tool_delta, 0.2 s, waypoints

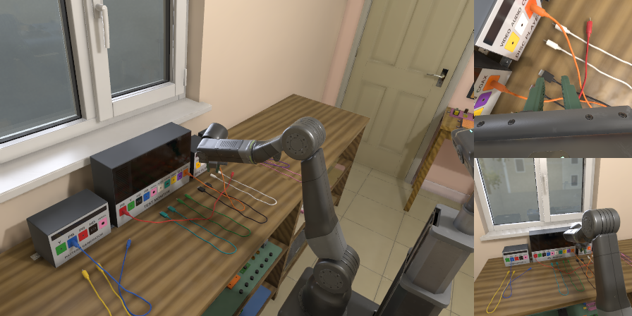R -15 751 1136, 0 91 42, 100 0 -1, 24. Base. Camera 851, 6 52 85, 99 -11 0

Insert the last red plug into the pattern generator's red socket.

R535535517494500513500 B500500500
